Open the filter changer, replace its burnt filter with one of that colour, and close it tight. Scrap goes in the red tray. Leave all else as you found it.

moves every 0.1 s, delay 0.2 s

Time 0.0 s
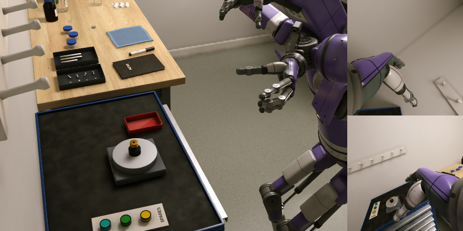C537 R555627539460556427409481536096t515488623i521606624m504606625r487607622e566638624 L546619433404504473473501596096t515512623i521394624m504394625r487393622e638609423

hold
B504501502
B514503508
B528506515
B541509522
B551512528
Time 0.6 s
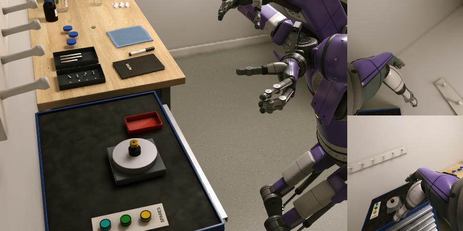C537 R551627535461556426408481534096t515488623i521606624m504606625r487607622e558638620 L544618430404503471471501596096t515512623i521394624m504394625r487393622e635609421

B557514532
B560515534
B559514533
B554513530
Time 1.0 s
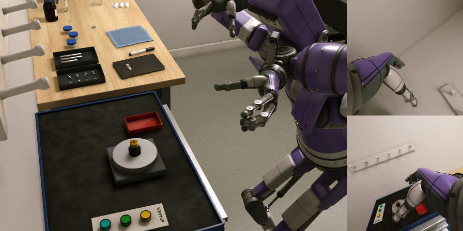C537 R530627521468556424405481527096t515488623i521606624m504606625r487607622e536638609 L531619415407503463464501593096t515512623i521394624m504394625r487393622e625609415

B545511525
B534508520
B522505513
hold
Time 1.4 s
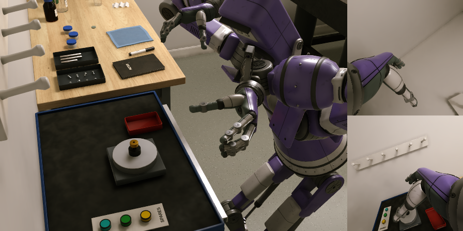C537 R507627501475556421403482518096t515488623i521606624m504606625r487607622e502638587 L518619396411504455455501589096t515512623i521394624m504394625r487393622e611609404

hold
hold
hold
hold
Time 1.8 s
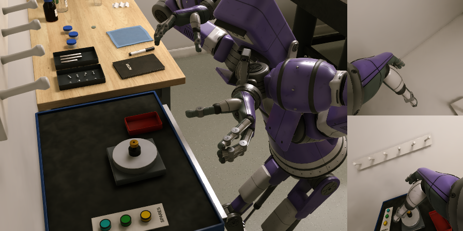C537 R507627500475556421403481517096t515488623i521606624m504606625r487607622e500638585 L518619395411503454454501589096t515512623i521394624m504394625r487393622e610609403

hold
hold
hold
hold
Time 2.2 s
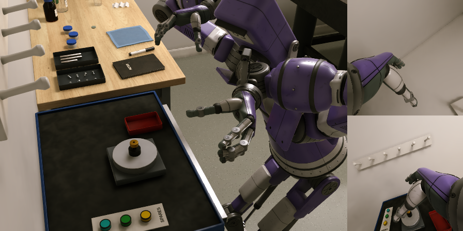C537 R506627500475556421403481517096t515488623i521606624m504606625r487607622e500638586 L518619395411504454454501589096t515512623i521394624m504394625r487393622e611609403

hold
hold
R501501499500499499500
R502504497500498496500
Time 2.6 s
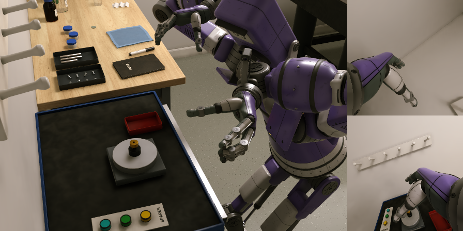C537 R506627500475556421403481517096t515488623i521606624m504606625r487607622e500638586 L518619395411504454454501589096t515512623i521394624m504394625r487393622e611609403

R503508494500497492500e500502503
R505512492500495487500e501503504
R509515490499493482500e501505504
R513518488498492478500e500506502
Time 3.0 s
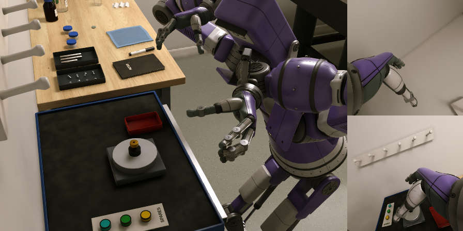C537 R508630498483558420401490513096t515488623i521606624m504606625r487607622e500638586 L518619395411504454454501589096t515512623i521394624m504394625r487393622e611609403

R517519487498492473500e500506504
R520516486497492468500e500507506
R523513487496492463500e500509505
R525507488494494458500e501510507
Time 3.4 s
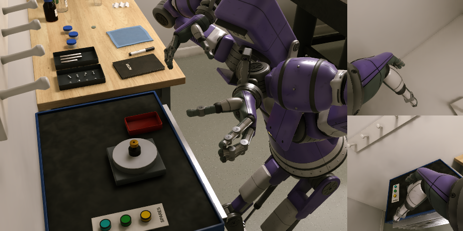C537 R515637492513555418403526502096t515488623i521606624m504606625r487607622e500640587 L518619395411503454454501589096t515512623i521394624m504394625r487393622e611609403

R526499488492496451500e502511508
R523488488492498447500e501511507
R517477489491499444500e503509507
R510466488490501442500e502510508
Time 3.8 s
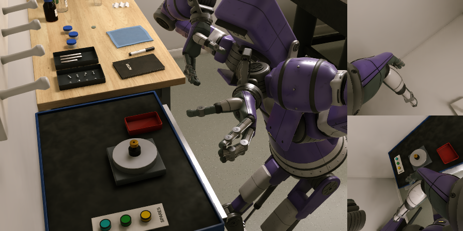C537 R527638487547524415440579489096t515488623i521606624m504606625r487607622e500644590 L518619395411504454454501589096t515512623i521394624m504394625r487393622e611609403

R499456488488503441500e502509507
R486451488486505441500e502508505
R468449489485508440500e503506505
R447454491486512440500e504505507
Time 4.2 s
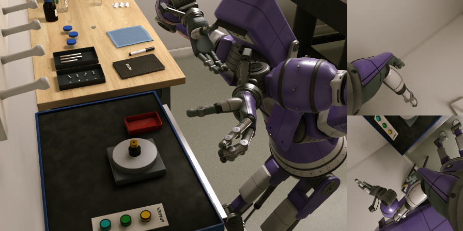C537 R529620481541468415519594473096t515488623i521606624m504606625r487607622e501648593 L518619395411503454454501589096t515512623i521394624m504394625r487393622e611609403

R427463494488516439500e504504507
R411480498490520438500e504504506
R401500504493523438500
R399522510495525440500
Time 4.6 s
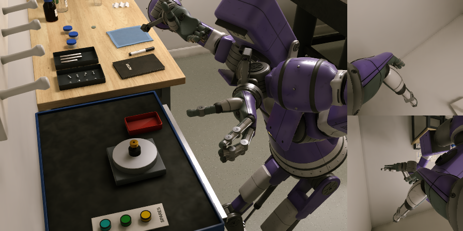C537 R502601479479439423575541448096t515488623i521606624m504606625r487607622e502650595 L518619395411503454454501589096t515512623i521394624m504394625r487393622e611609403

R404541517497525443500e503508506
R414558522500525445500e503506505
R426572528503525446500e504503505
R443579532504524450500e504503505
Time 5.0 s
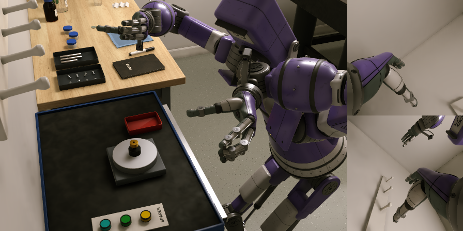C537 R458614486417482447556473422096t515488623i521606624m504606625r487607622e504652597 L518619395411504454454501589096t515512623i521394624m504394625r487393622e611609403

R461581534505523454500
R475579534507521457500
R488574534507518460500
R499564531507515465500e503501503 Le500501500
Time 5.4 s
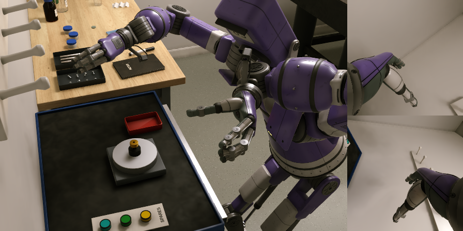C537 R436651501415549479498456410096t515488623i521606624m504606625r487607622e505654599 L518619395411504454454501589096t515512623i521394624m504394625r487393622e610609403

R506556528507514469500e503500503
R510545524506512474500e502500502
R511535520505509479500e502501502
R511526515504506484500
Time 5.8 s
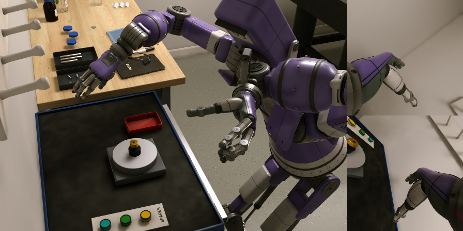C537 R438679514447585500460475412096t515488623i521606624m504606625r487607622e506655601 L518619395411504454454501589096t515512623i521394624m504394625r487393622e610609403

R508518510503504489500
R505509505502502494500
R502503502
hold
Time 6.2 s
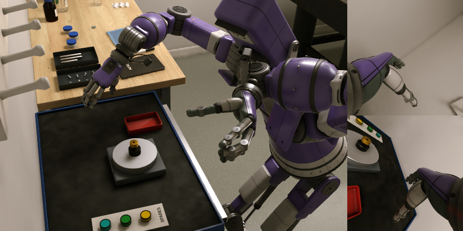C537 R443689521466594508449489415096t515488623i521606624m504606625r487607622e507656602 L518619395411504454454501589096t515512623i521394624m504394625r487393622e611609403

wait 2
L500502499501500500500
L500505497503500499500
L501510495506501497500e505504497
L501516494509502496500e507506497
L501522493512502495500e508508495
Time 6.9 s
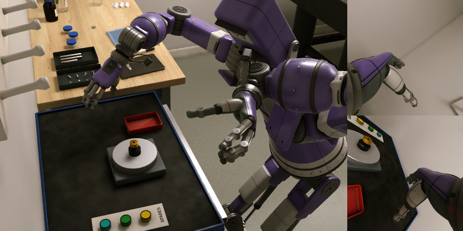C537 R443689521467594508449490415096t515488623i521606624m504606625r487607622e507656602 L518620394411505454454500589096t515512623i521394624m504394625r487393622e611610403

L501527493515504494500e510512492
L500531495518505494500e512514491
L499536498522507494500e512518490
L498538504525509494500e512521488
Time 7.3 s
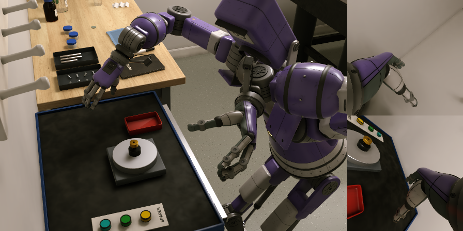C537 R443689521467594508449490415096t515488623i521606624m504606625r487607622e507656602 L518629392410519460457488590096t515512623i521394624m504394625r487393622e614613400

L497540511529511496500e512524487
L495539519531514498500e511527487
L492535529533516500500e509529486
L490528538536518502500e506531485
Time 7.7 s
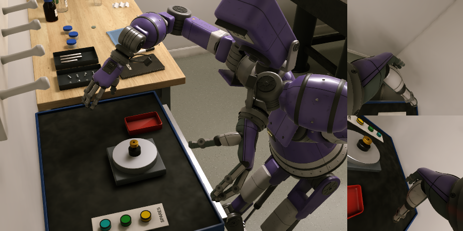C537 R443689521467594508449490415096t515488623i521606624m504606625r487607622e507656602 L517646394409537482467459585096t515512623i521394624m504394625r487393622e619622395

L488518545538520505500e503534484
L487505551540521509500e500536484
L487492555542521513500e496538484
L488477553544521515500e491538484
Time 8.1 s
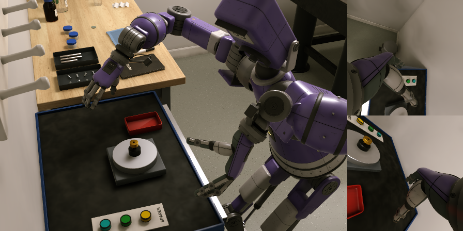C537 R443689521467594508449490415096t515488623i521606624m504606625r487607622e507656602 L514658411409533526488420558096t515512623i521394624m504394625r487393622e622635389

L489464547545519517500e485537485
L490453539546516517500
L490447528546514516500
L488444517547511515500
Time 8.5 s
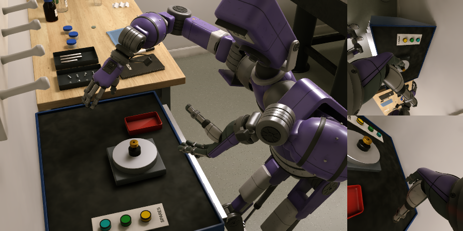C537 R443689521467594508449490415096t515488623i521606624m504606625r487607622e507656602 L509648435420485559516401496096t515512623i521394624m504394625r487393622e618651382

L484448506546507511500
L478457498544504505500e459522492
L471468494542502499500e458514495
L463482494538499492500
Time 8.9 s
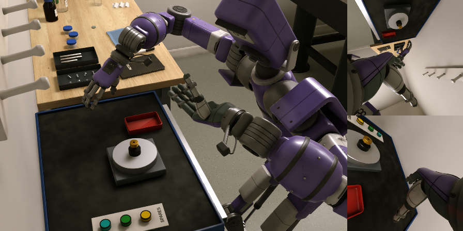C537 R443689521467594508449490415096t515488623i521606624m504606625r487607622e507656602 L505623443436435541527431433096t515512623i521394624m504394625r487393622e605665377

L456497498534499484500e452507500
L452511505528499478500e453500503
L450526512523499472500e454495506
L451537518520499467500e455491508
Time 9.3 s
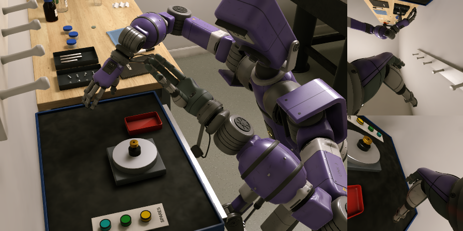C537 R443689521467594509449490415096t515488623i521606624m504606625r487607622e507656602 L490614439428430501522476406096t515512623i521394624m504394625r487393622e586670377

R500501500500500499500 L455546521517500464500e459487510
L462551522515500461500e462485512
L471552521515499460500e466484513
L478552520515499460500e470484513
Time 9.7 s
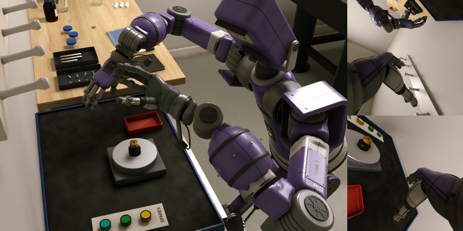C537 R443690521467594509449490415096t515488623i521606624m504606625r487607622e507656602 L468631446405473485517495402096t515512623i521394624m504394625r487393622e567667380

L485550519516497459500e472483514
L493543517516496461500e476483514
L499539516516494462500e478482515
L503532515515493464500e481484514
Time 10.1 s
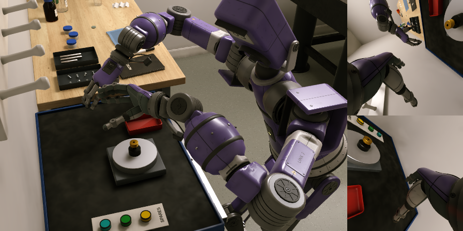C537 R443689521468594509449490415096t515488623i521606624m504606625r487607622e507656601 L458655455407533483520506402096t515512623i521394624m504394625r487393622e553660386

L506525515514493467500e483485514
L509522515512492469500e485487513
L511515514510492473500e486488512
L512512513509493475500e488490511
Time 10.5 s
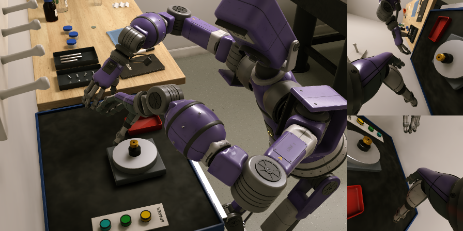C537 R443689521468594509449490415096t515488623i521606624m504606625r487607622e507656601 L460671461440579488534512407096t515512623i521394624m504394625r487393622e545653392

Re501499500 L511507512507494478500e490490511
L511504511506495481500e492490510
L509503509505495484500e494492508
L508500507504496486500e494493508
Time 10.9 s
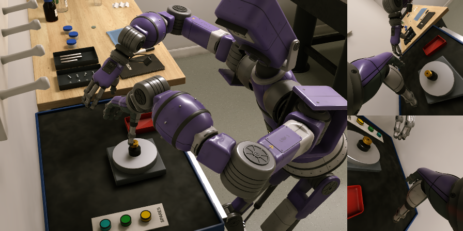C537 R443689521467594508449490415096t515488623i521606624m504606625r487607622e507655602 L467677467475597494548507412096t515512623i521394624m504394625r487393622e540648398

L507500506503497489500e496494506
L505500505502498492500
L503499503501498496500
L501501501
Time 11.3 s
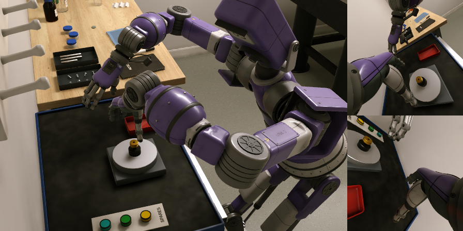C537 R443690521468594509449490415096t515488623i521606624m504606625r487607622e507656601 L471678471496600499554501416096t515512623i521394624m504394625r487393622e538646401

hold
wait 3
Li501500500r500511501
Li502500500m501500500r500542494
Li502500500m502500500r502563467
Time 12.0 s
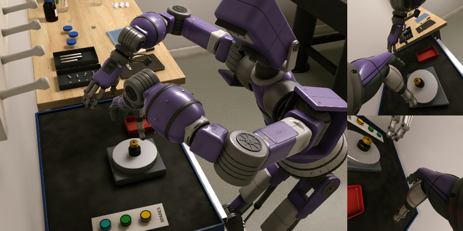C537 R443689521468594508449490415096t515488623i521606624m504606625r487607622e507656602 L472678471500600500555500417096t515512623i521394624m504394625r487393622e537645402

Lm502500500r503551448
Lr503524456
Lr501504478
Lr500501493
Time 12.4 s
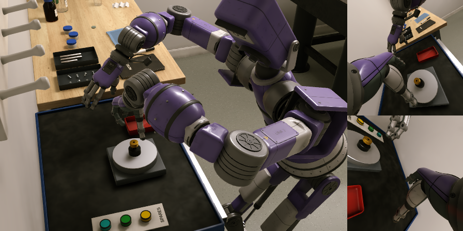C537 R443689521468594508449490415096t515488623i521606624m504606625r487607622e507656602 L472678471500600500555500417096t515512623i523394624m506394625r489457591e537645402

Lr500499495
Rm500498500 Lr500499497
Ri498500500m500481499r500489501
Ri496500500m500456485r500458494
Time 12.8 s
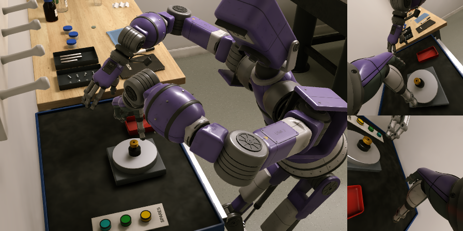C537 R443689521468594508449490415096t515488623i521606624m504606625r487607622e507656602 L472678471500600500555500417096t515512623i523394624m506394625r490461568e537645402

Ri495500500m502445462r502437467
Rm502459456r503449448
Ri498500500m502482469r503476456
Rr501496478
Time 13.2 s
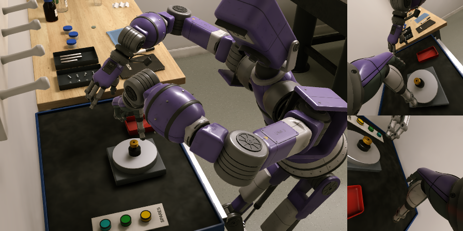C537 R443689521468594508449490415081t515488623i517606624m504562609r488563614e507656602 L472678471500600500555500417096t515512623i523394624m506394625r490460566e537645402

Rm500499493r500500492
Ri500499500r500501495 Li501502501
Rt500506501i500494501 Lt500494501i501509501m500506500
R500499500500501500500t500511501i500489501 L500500500500501499500t500489501i500514501m500512500
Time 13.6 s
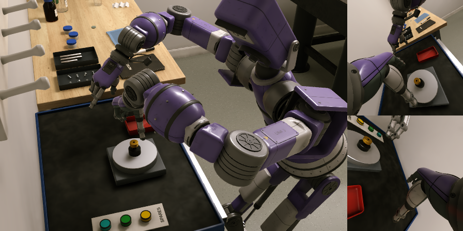C537 R443689521468594508449490415072t515488623i516605624m506544578r490540569e507656602 L472678471500600500555500417096t515512623i523394624m506394625r490460566e537645402

Rt500512501i500485501 Lt500489501i500512500m500512500
Rt500513500i500486500 L500500500500500500500t500488500i500510500m500512500
Rt500513500i500488500 Lt500487500i500511500m500512500
Rt500511500i500494500 Lt500487500i500512500m500512500
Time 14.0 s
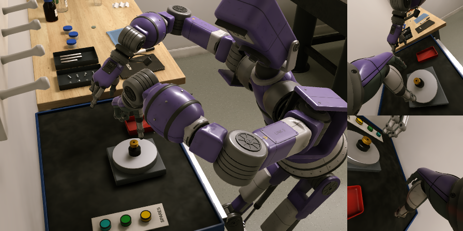C537 R443689521468594509448490415056t515498624i516594625m506544575r490540566e507656601 L472678471500600500554499416081t515502624i524408626m506404625r490460566e537645402

Rt500506500i500496500 Lt500487500i500511500m500512500
Rt500505500i500494500m500500499 Lt500489500i500505500m500511500
Rt501515498i501483498m500500497r500500498 Lt500497500i500505500m500505500
Rt500502500i500497500m501500500r499500500 Lt500498500m500504500
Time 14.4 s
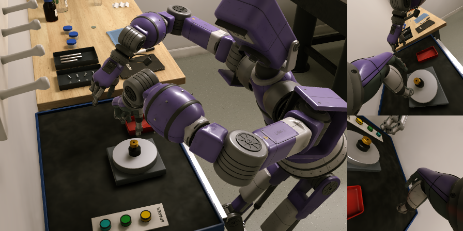C537 R443689521468594509448490415037t515511624i516582625m506544575r490540566e507656601 L472678471500600500555500416052t515487624i524421626m506419625r490460566e537645402

Rt499497500i499506500m500500501r500500501 Lt500501500i500501500m500501500
Ri499510501 Lt501487498i499506499m500507498r500500498
Rt500496500 Lt500498500i500501500m500501500r500500499
Lt500491499i500506499m500505499
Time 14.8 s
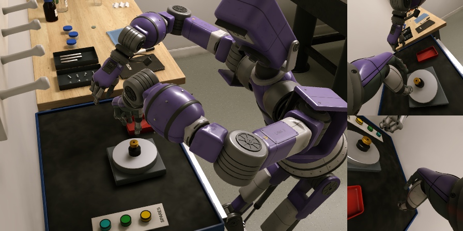C537 R443689521468594509448490415031t515515624i515579625m506543574r490540566e507656601 L472678471500600500555500416042t515482624i524426626m506426625r490460566e537645402

L500501501500502500500t499503501i501499500m500499501r500500501
L500503502501506500500i500499500
L500507503501511500500
L500510503500516500500
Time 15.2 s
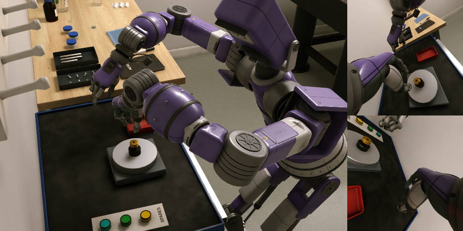C537 R443689521468594509448490415035t515512624i515581625m506544574r490540566e507656601 L472678472500600500554500416030t515475624i524430625m506430625r490460565e537645402

L499512504500520500500
L499513505500522500500
L499514505500523500500e488511512
L500514505500523500500
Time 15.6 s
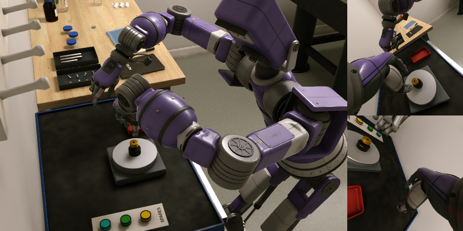C537 R443689521468594509448490415035t515512624i515581625m506544574r490540566e507656601 L472683473500600500530500405036t515479625i523428625m506428625r490460566e532652405

L500516505500522500500
L500518505500521500500
L499518503500515500500
R500500500500499500500 L499519502500508500500t500499500
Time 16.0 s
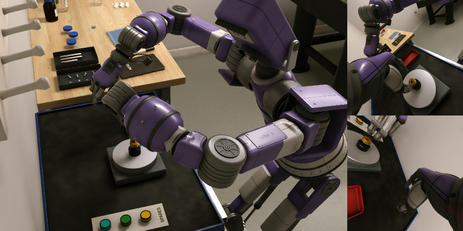C537 R443689521468594509448490415035t515512624i515581625m506544574r490540566e507655601 L472688475500600501501501400036t515479625i523428625m506428625r490460566e528656410

L500517501t500493500i500505500m500506500
L500513500t500489500i500511500m500511500
L500508499t500495499i500502500m500502499
L500504500t501489497i499503499m500503498r500500498
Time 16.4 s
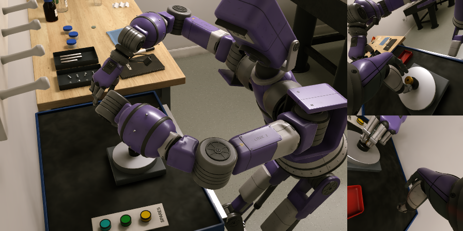C537 R443689521468594509449490415035t515512624i515581625m506544574r490540566e507655601 L472697476500600501486501401029t515475625i524430625m506431625r490460566e525661413

Lt502482494i499504498m500504497r500500497
Lt502480494i499507498m500507498r500500497
Lt503480493i499507498m500506498r500500497
Lm500505498r500500497
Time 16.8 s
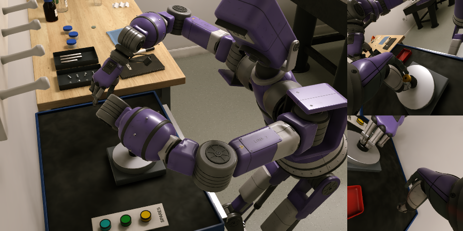C537 R443689521468594509449490415035t515512624i515581625m506544574r490540566e507655601 L472698476500600501486501401020t515471624i523435625m506436624r490460564e525662413

Lt503478493i499510498m500507498r500500497
Lr500500497
Lr500499497
L501499502500494500500t503478492i499509497e503495495
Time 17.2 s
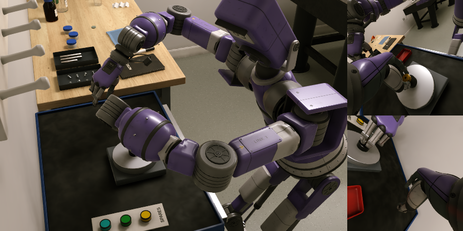C537 R443689521468594509449490415035t515512624i515581625m506544574r490540566e507655601 L472698476500600501486501401018t515470623i523435625m506437623r490460561e525662413

L501499502500484500500r500499498
L501500502500469500500
L501500502500456500500
L501499502500451500500r500499499e523473478
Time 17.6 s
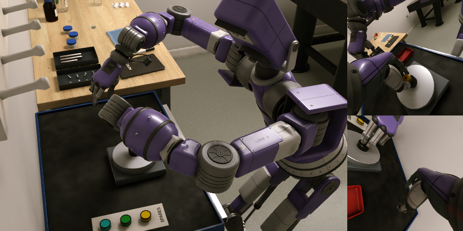C537 R443689521468594508449490415035t515512624i515581625m506544574r490540566e507656601 L472698476500600500503500400018t514470624i524436625m506438624r490458557e529660408

L501499502501453500500
L500499502501454500500e513465496
L500499502501455500500
L500500503500457500500t506478492m499507497e499480508
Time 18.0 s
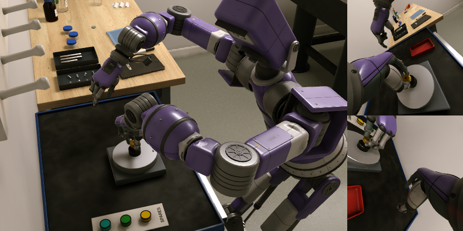C537 R443689521468594509449490415035t515512624i515581625m506544574r490540566e507656601 L472698475500600500565500424018t513470624i524436625m506438624r490457556e536648401

L500500503500454500500e490495512
L500499503500449500500
L499499503500445501500
L499499502500442501500e475484544
